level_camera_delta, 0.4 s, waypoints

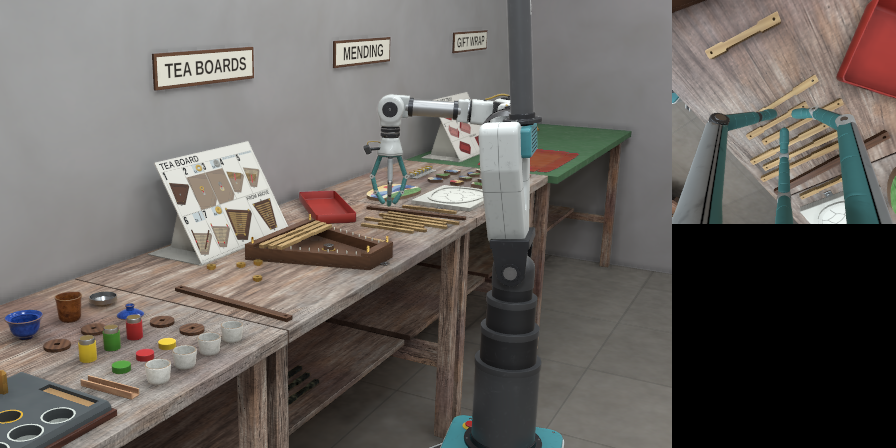R 169 599 2488, 0 100 -1, 3 1 100, 27, tips 0 -19 199, 17 10 199, -17 11 199. Base. Camera 687, 0 26 97, 100 -1 0

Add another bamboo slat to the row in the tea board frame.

R612519608500555500499t500501500i500500500m499500500 B500500500
